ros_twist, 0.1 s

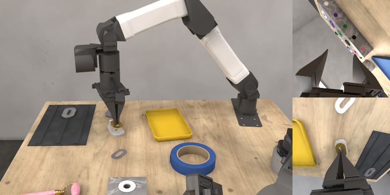R 459 -129 40, 1 -3 -100, 87 49 0, 3. L 276 334 118, 87 -25 -42, -9 76 -64, 75. Camera 296 692 504, 8 -90 -42, -100 -9 0

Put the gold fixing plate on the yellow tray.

right_twist: {linear: {x: -0.002, y: 0.000, z: 0.007}, angular: {x: 0.00, y: 0.00, z: 0.00}}
right_gripper: {position: 0.003}
left_twist: {linear: {x: 0.000, y: 0.000, z: 0.000}, angular: {x: 0.00, y: 0.00, z: 0.00}}
left_gripper: {position: 0.075}
